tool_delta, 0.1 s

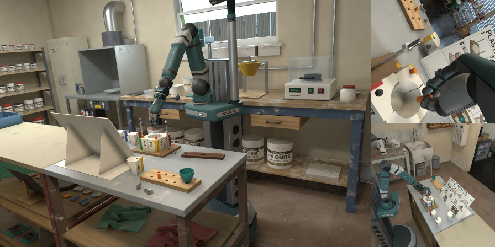R -199 385 1471, -25 96 8, -34 -1 -94, 4, tips 15 37 125, 24 54 125, 7 56 126. Base. Camera 1346, -2 26 97, 100 8 0

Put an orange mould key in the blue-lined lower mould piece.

R482465517503499507496t499507498i499498500m500495498 B500500500
